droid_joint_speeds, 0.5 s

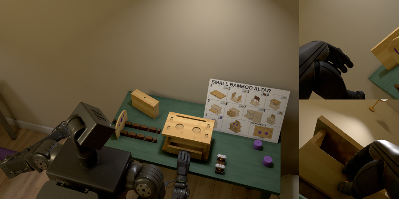R joints -21 12 2 93 1 46 13, 443 -252 53, 98 14 -17, 17 2 99, 14, tips 12 26 104, 18 53 106, 3 52 105, -10 54 103, -23 55 92. L joints -11 56 -9 118 2 -10 49, 510 272 134, 66 -24 -71, -67 24 -70, 43, tips 12 -11 104, 18 -67 105, 3 -67 105, -10 -67 102, -24 -69 92. Torso joints 716. Base. Camera -417 -430 1342, 66 26 -70, 31 -95 -6

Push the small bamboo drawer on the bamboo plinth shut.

[0.16, 0.00, -0.03, -0.12, -0.01, -0.04, 0.01, 0.82, 0.000, 0.000, 0.000, 0.000, 0.000, 0.000, 0.000, 0.000, 0.000, 0.000, 0.000, 0.000, 0.000, 0.000, 0.000, 0.00, 0.00, 0.00, 0.00, 0.00, 0.00, 0.00, 0.46, 0.000, 0.000, 0.000, 0.000, 0.000, 0.000, 0.000, 0.000, 0.000, 0.000, 0.000, 0.000, 0.000, 0.000, 0.000, 0.000, 0.000, 0.000, 0.000]
